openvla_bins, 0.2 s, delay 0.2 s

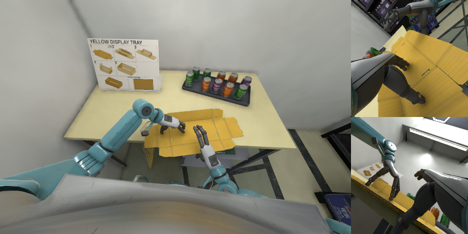R 91 115 547, -39 -37 84, -11 -89 -44, 96, tips 16 -37 106, 21 130 107, 4 130 108. L -16 77 617, 3 55 83, -100 9 -2, 95, tips 16 8 123, 21 -106 124, 2 -99 126. Base. Camera 1419, 0 -57 -82

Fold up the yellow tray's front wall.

129 111 129 106 141 134 255 127 128 129 128 128 128 128 128 128 128 128 128 128 128 128 252 128 128 128 128 128 128 129 126 127 128 128 128
